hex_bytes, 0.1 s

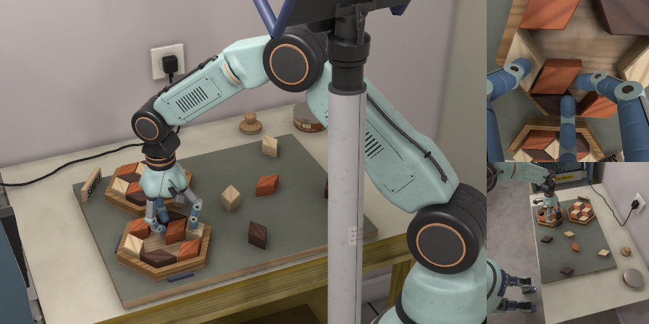R -167 1036 1332, 3 100 1, -100 3 7, 44, tips 0 -52 148, 16 10 145, -16 9 146. Base. Camera 1111, -1 55 83, 100 1 0

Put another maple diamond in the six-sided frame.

800800800800800800A718008008008128038007E7807800800800800
